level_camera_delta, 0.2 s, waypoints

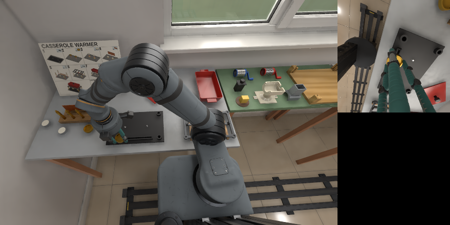R -234 653 263, 1 100 0, -91 1 41, 45. Base. Head -4 58. Camera 1519, 0 85 53, 100 0 0

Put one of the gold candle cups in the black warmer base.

R525502521500479500493 B500500500 E500500
